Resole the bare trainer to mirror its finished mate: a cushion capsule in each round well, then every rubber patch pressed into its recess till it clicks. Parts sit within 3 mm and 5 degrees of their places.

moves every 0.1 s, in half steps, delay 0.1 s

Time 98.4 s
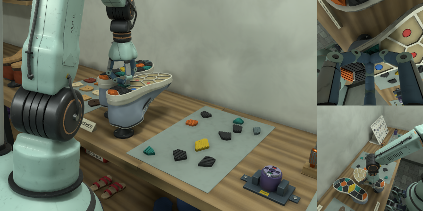C524 R472594503500600501599500489000t500492633i507504633m494503633e456485431

R500538500t500505496i492495494m509495494
Rt500506498i491495496
hold
hold
R498510499t500504500i493496498m507497498
R499488497497502501500t500499501i499500500m501500500
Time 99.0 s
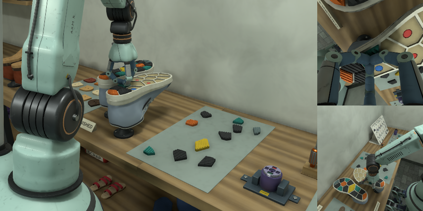C524 R472595503500600501599500489000t500492630i506504630m494502630e456485431

R504478493497504501500t500484502i515509502m485510502
R515476486500508500500t500476502i521513501m478513501
R535482470500518500500
R556488453500526500500
R570498439500530500500
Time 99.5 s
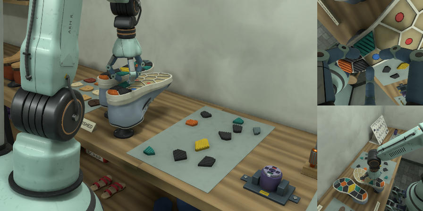C524 R477590498500600500598500479043t500469634i525515632m475514632e455484427

R579506430500530500500
R581514430498530499500t500500499i501500500
R584520429498530499500
R581524430498530499500
R580530431498530499500
